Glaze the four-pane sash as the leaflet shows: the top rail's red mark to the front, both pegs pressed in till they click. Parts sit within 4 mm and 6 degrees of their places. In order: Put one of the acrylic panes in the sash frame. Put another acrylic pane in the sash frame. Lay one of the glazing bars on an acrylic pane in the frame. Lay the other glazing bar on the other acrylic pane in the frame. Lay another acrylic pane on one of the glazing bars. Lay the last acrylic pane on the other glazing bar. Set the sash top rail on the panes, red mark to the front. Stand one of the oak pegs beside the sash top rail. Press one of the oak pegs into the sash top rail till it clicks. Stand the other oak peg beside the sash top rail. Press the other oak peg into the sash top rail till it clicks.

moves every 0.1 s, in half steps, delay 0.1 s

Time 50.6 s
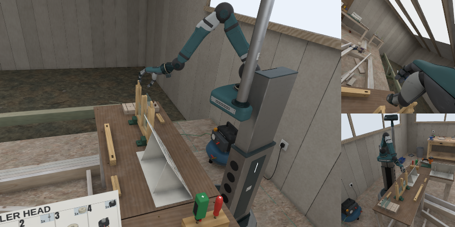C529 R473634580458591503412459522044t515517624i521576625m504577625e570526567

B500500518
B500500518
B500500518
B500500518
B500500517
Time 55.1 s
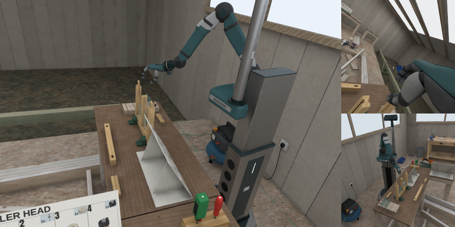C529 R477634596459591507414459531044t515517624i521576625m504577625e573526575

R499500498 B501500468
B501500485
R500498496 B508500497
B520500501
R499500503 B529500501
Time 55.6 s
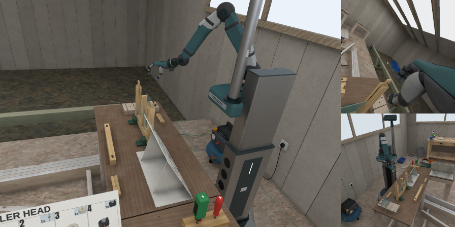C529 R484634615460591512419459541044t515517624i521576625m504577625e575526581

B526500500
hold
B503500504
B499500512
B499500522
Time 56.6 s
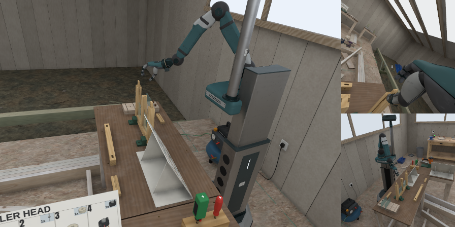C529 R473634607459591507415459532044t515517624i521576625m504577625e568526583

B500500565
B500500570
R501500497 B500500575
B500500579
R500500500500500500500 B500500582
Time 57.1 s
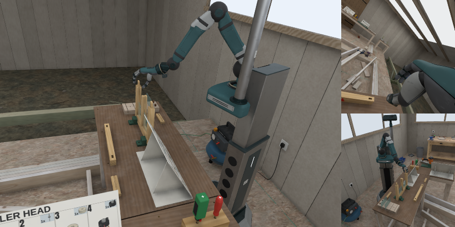C529 R466634570458591497409459511044t515517624i521576625m504577625e564526570

B500500585
B500500587
B500500588
B500500588
B500500587
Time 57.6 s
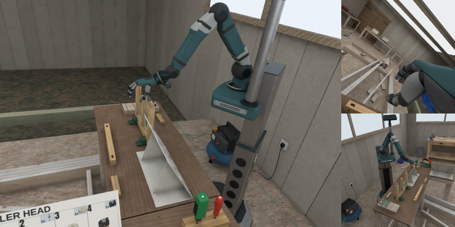C529 R469634522461591485410459483044t515517624i521576625m504577625e562526552

R502500499 B500500586
B500500584
B500500580
B500500576
B500500572
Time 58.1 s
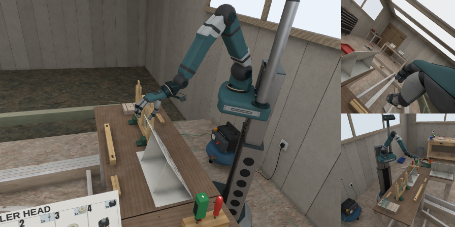C529 R486634478467591474420459457044t515517624i521576625m504577625e566526534

B500500567
B500500561
R498500501 B500500554
B500500547
B500500539
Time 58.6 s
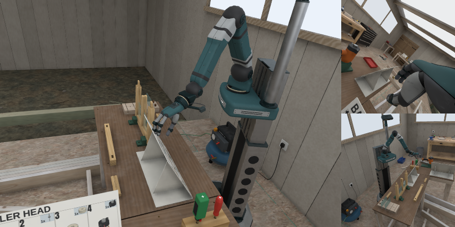C529 R508634448474591467432459439044t515517624i521576625m504577625e573526521

B500500531
R499498503 B500500523
B500500515
B500500507
R498500501
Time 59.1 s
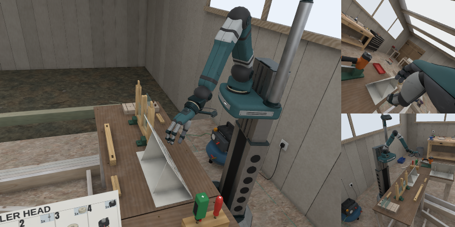C529 R520634437478591465439459433044t515517624i521576625m504577625e577526517

hold
hold
hold
R500504500
R500516500e500516500
R500532500e500534500
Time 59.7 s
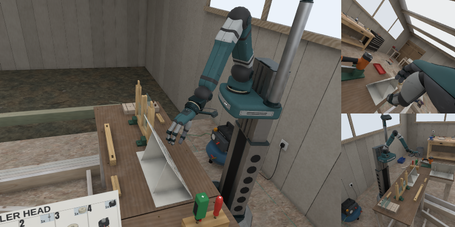C529 R520635437478591465439459433044t515517624i521576625m504577625e577526516

R500546500e500544500
R500546500e499546498
R498540501e501542502
R499524503e503528505
R501508502
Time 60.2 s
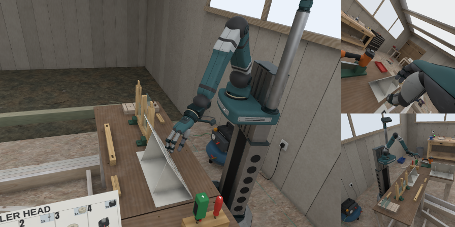C529 R520645437478591465439459433044t515517624i521576625m504577625e577536516

hold
hold
hold
hold
R472512507504506495500
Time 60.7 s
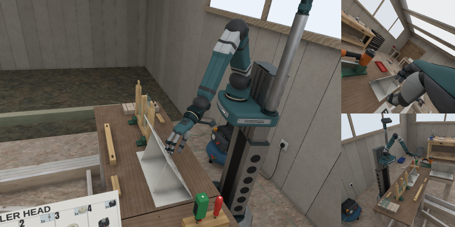C529 R520646437478591465439459433044t515517624i521576625m504577625e577537517

R441526514509512488500
R409546521514518481500
R387558528517522477500
R379570530517524477500
R380578532515522478500
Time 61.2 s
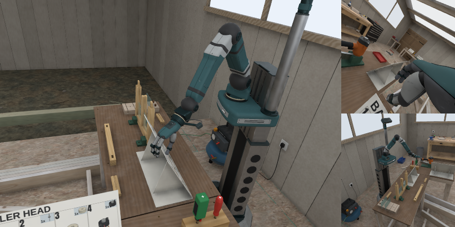C529 R504655441486596476427473437044t515517624i521576625m504577625e568543514

R385588532515522478500
R389594531513520479500
R394598531513520479500
R398602531512518480500
R408602528509516484500
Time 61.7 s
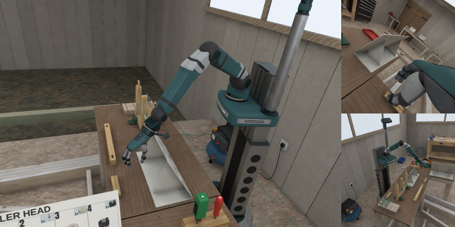C529 R476677448503599490413497450044t515517624i521576625m504577625e549565510

R420602524508514486500
R436598517507510487500
R453592514504508491500
R471578509503504496500
R485562506
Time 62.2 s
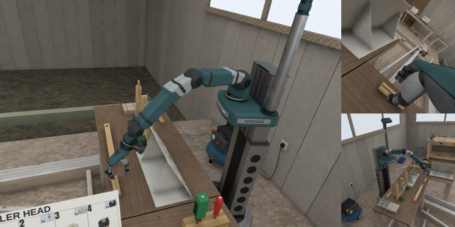C529 R458703453516599496409513461044t515517624i521576625m504577625e536597509

R494544501
R496528502
R498514501
hold
hold
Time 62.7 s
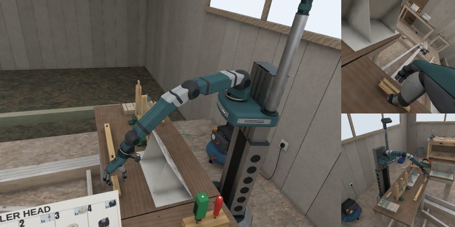C529 R456713454516599497409514461044t515517624i521576625m504577625e535609510

hold
R490506515500504500500
R482514526500506500500
R484526525
R492536514500502500500
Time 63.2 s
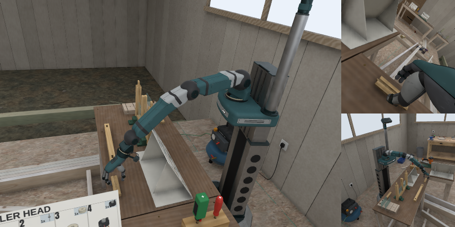C529 R454715457516599496408514463044t515517624i521576625m504577625e535611511

R497540506500502500500
R497538504
R498528501
R500520500
R500510500
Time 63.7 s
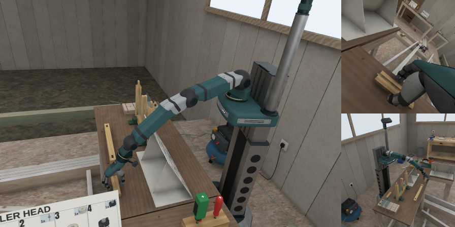C529 R453724458516599496408514464044t515517624i521576625m504577625e535622512

hold
hold
hold
Rt500507501i501497501m499497501
hold
Rt500508500i501497501m499497501
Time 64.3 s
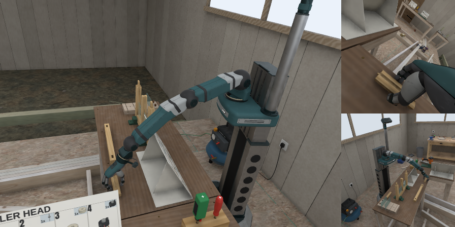C529 R453725458516599496408514464040t515520625i522575626m504575626e535623513

Rt501509500i500497501m500497501
Rt501509499i500497500m500497501
Rt501509499i500496500m500496500
Rt501511498i500495500m500496500
Rt501511498i500496500m501496500
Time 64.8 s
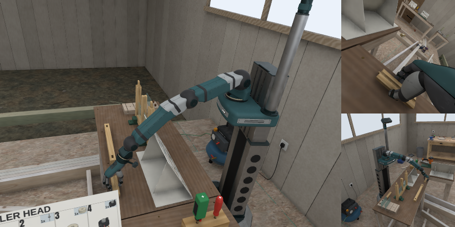C529 R453725458516599496408514464029t516528625i522573627m503572627e535623513

Rt500511498
Rt500511498
Rt499511498
hold
R500498500
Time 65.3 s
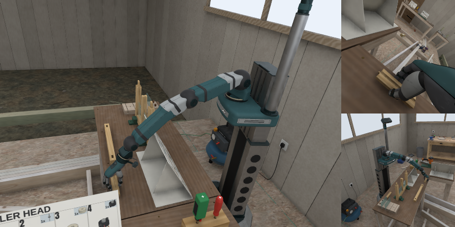C529 R453724459516599496408514464028t516529626i522573627m504572628e535623513

R500474500
R502444499
R510416492500498500500
R522406486500496500500
R534406474500494500500
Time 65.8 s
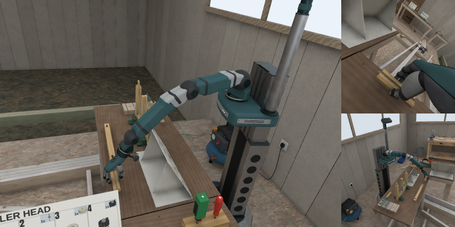C529 R454712458516599496408513464028t515530626i522573627m504573628e534611512

R550414466502492499500
R564416455501488497500
R576414447502486499500
R582412441502484499500
R585414439502484499500
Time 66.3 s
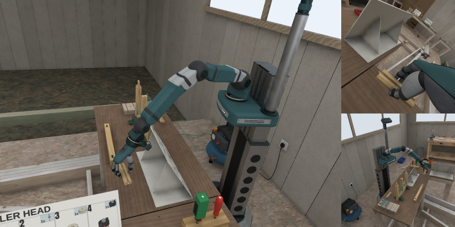C529 R469690448516599497412513455028t515530626i522573627m504573628e541584507

R585412439501484497500
R585412439501484497500
R587412438500484500500
R590416439500482500500
R594418443502482499500
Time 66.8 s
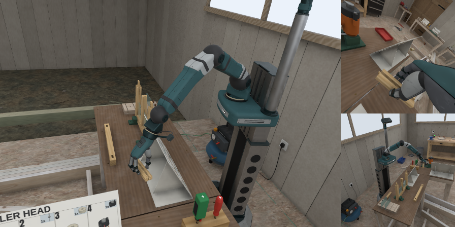C529 R490668433516599499419513443028t515530626i522573627m504573628e554565504

R596420447502482499500
R603424450500482500500
R607428454500482500500
R612434459502480499500
R617438463502480499500
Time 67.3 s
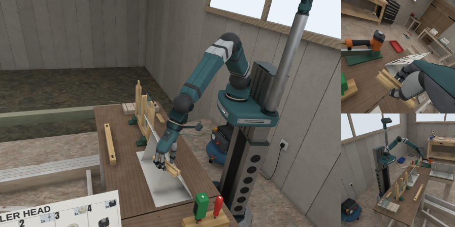C529 R516648421516599502430513430028t515530626i522573627m504573628e569550504

R621442467502480499500
R624446473502480499500
R626452476500478500500
R628456480500478500500
R631458480500478500500
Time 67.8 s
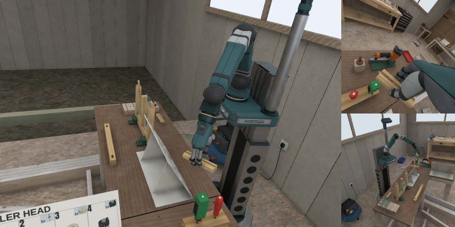C529 R543636415515599505442513419028t515530626i522573627m504573628e584540508

R632460482502478499500
R634466486502476499500
R635470492500476500500
R637480500500476500500
R639486503500474500500
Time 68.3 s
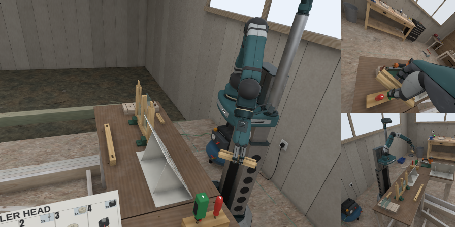C529 R579626412514599509462513408028t515530626i522573627m504573628e597534513

R638496511502474499500
R638506518502474499500
R635514526499474498500
R634522531499474498500
R632530537500474500500
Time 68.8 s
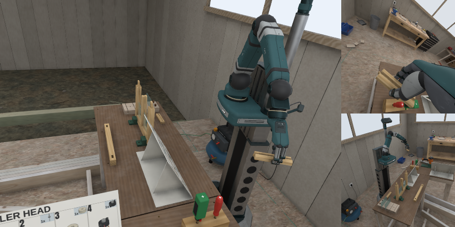C529 R612627417511599512485513402028t515530626i522573627m504573628e607531517

R627536540502474499500
R618538540502476499500
R605536538499478498500
R584530532499484498500
R564522524499488498500
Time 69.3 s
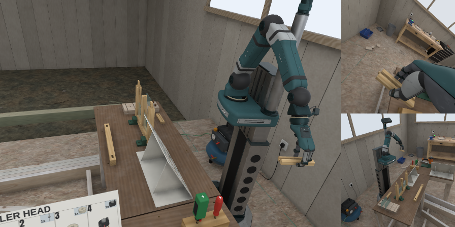C529 R640636426508599514506514401028t515530626i522573627m504573628e615530519

R543514515500492500500
R528508510500494500500
hold
hold
hold
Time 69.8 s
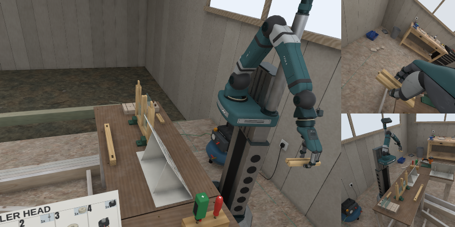C529 R648638429508599514512514402028t515530626i522573627m504573628e618531518

hold
B500500497
B500500489
B500500480
B500500471
R498500501 B500500463
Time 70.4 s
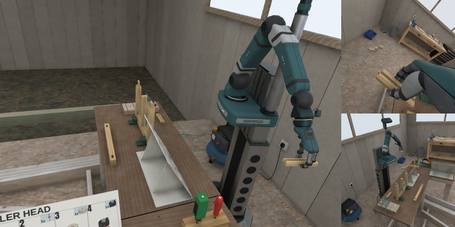C529 R643638428508599514508514401028t515530626i522573627m504573628e617531518

R498500501 B500500455
B500500448
B500500442
R498498501 B500500436
B500500430
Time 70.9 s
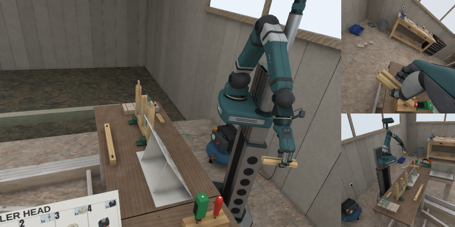C529 R620638427511599512490514401028t515530626i522573627m504573628e611531520

R498500501 B500500425
B500500421
R498500501500502500500 B500500418
B500500415
B500500413
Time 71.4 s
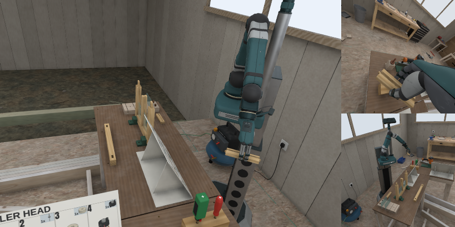C529 R584638432514599509463514408028t515530626i522573627m504573628e601531524

B500500412
B500500412
B500500413
B500500414
B500500416
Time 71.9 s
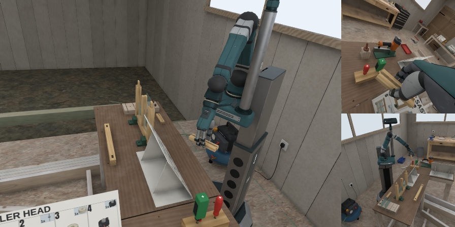C529 R548638450516599504436514424028t515530626i522573627m504573628e592531533

B500500419
B500500424
B500500429
B500500434
B500500439
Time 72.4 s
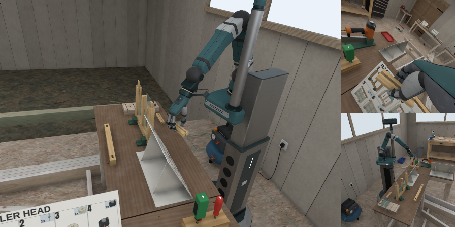C529 R522638475517599500418514445028t515530626i522573627m504573628e587531542

B500500446
R502500499 B500500454
B500500461
B500500469
R500498500 B500500477
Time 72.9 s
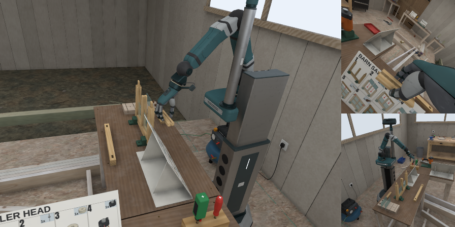C529 R509638493516599497410514459028t515530626i522573627m504573628e585531549

B500500486
R501498497500498500500 B501500494
B506500499
R500500500500500500500 B517500500
B530500500
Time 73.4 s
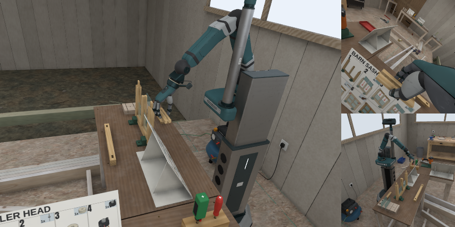C529 R507638498516599497408514462028t515530626i522573627m504573628e584531551

B542500499
B552500499
B560500499
B565500499
B568500499
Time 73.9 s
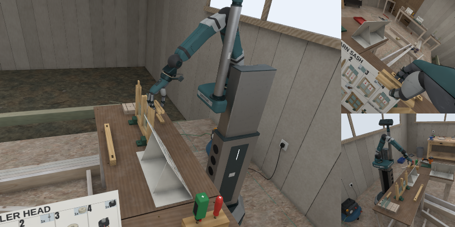C529 R497638522516599496408514463028t515530626i522573627m504573628e576531572

B568500498
B565500498
B560500498
B553500499
B543500499
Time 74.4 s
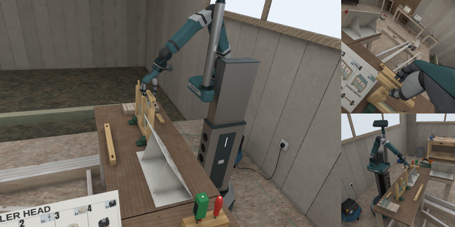C529 R484638553516599496408514463028t515530626i522573627m504573628e564531603

B531500500
B518500500
hold
hold
hold
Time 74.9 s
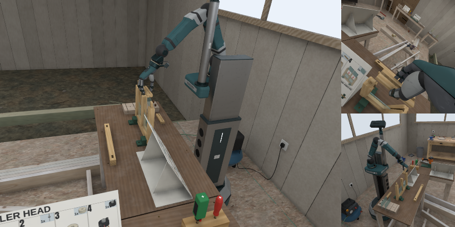C529 R480638564516599496408514463028t515530626i522573627m504573628e558531617

hold
hold
hold
hold
R503504521501500502500
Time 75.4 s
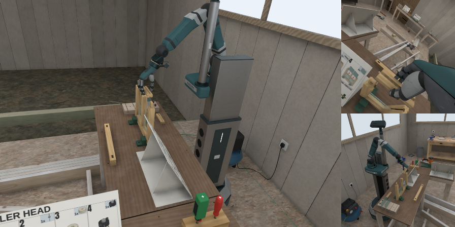C529 R480638564516599496408514463028t515530626i522573627m504573628e558531616

R505512538502500504500
R507526533
R507542517501500502500
R503548505
R500542500
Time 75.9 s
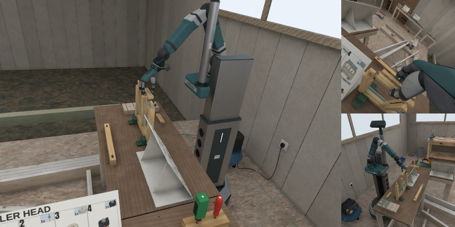C529 R482644569515599497408512463028t515530626i522573627m504573628e558531617

R502530499
R502518499
R500508500
hold
R501500502
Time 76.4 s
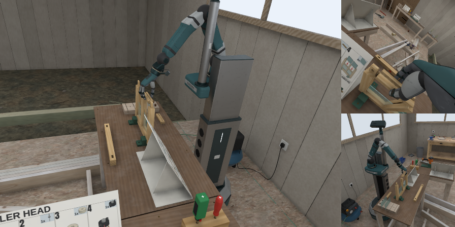C529 R481651569514599497408512463028t515530626i522573627m504573628e554533615

hold
hold
R500504500
R498508501
R498514501
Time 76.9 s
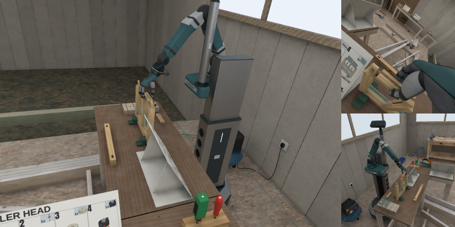C529 R482651569514599497408512463028t515530626i522573627m504573628e554533615

R500516500
R501518502
R501516502
R500516500
R500518500
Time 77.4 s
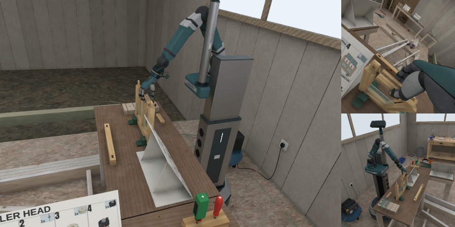C529 R481655570514599497408512463028t515530626i522573627m504573628e551535614

R500518500
R500516500
hold
hold
hold
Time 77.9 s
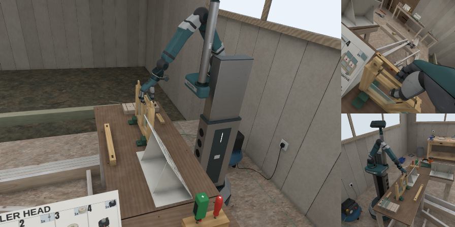C529 R481659569514599497408512463028t515530626i522573627m504573628e549537613

R501524502
R501552502
R500576500
R498584501
R501576502
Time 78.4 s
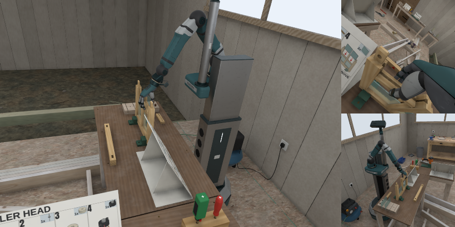C529 R481670569515599497408513463028t516530626i522573627m504573628e544541610

R501562502
R501544502
R500528500
R500520500
R500516500
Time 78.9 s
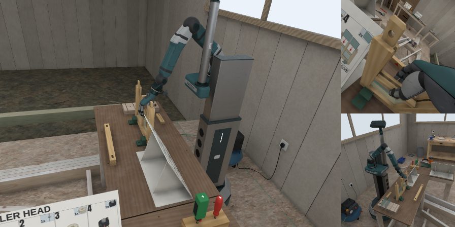C529 R481683569514599497408512463025t515532625i522573627m504573628e536550605

Rt499500499
R501510502500500500500t498498500
Rt498497500
Rt498501499
Rt499502499i500498500m500498500
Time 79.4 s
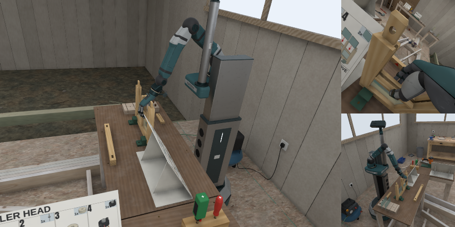C529 R481684569514599497408512463027t514529625i522571627m504571628e535551605

R504502503t500502500i500499500m500499500
R504498503t501500500i500501500m500501500
R504482503t500497500i500503499m500503499
R503462501t500495500i500505499m500505499
R502428499t500487500i499509498m500510498
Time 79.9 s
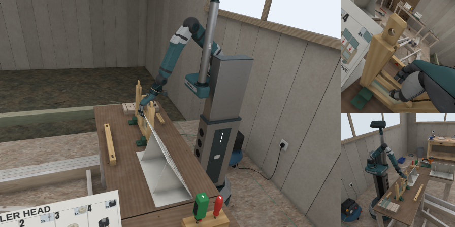C529 R481682570514599497408512463030t515528625i522573627m504574627e536550605

R502402499t501490500i499505499m500505499
R500384500i499501500m500500499
R501378502500500500500i499497500
R499378507m500497499
R499388519500502504500
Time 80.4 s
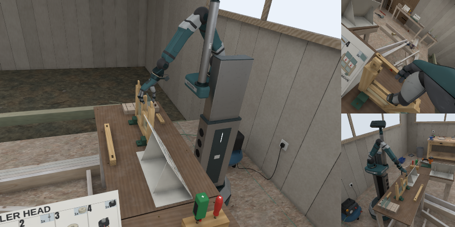C529 R481655570513599497408511463045t515518625i521578626m504578626e550536613

R495422557499502514500
R494460597500504525500
R493486620500508530500
R493494625504510532500
R492498626507510533500
